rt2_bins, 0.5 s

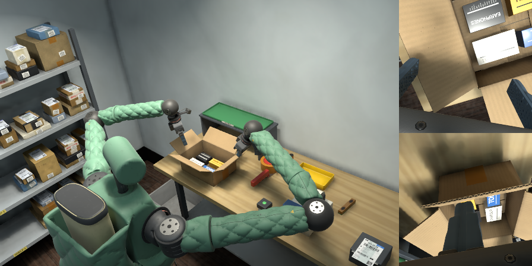R 664 -128 188, 3 47 -88, -100 6 -1, 0. L 623 228 190, 17 -6 -98, -56 -83 -5, 110. Base. Camera -504 -1059 1305, 59 60 -54, 65 -75 -12

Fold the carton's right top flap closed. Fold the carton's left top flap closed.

0 128 117 101 149 127 128 254 122 140 126 117 122 195 0 128 128 128
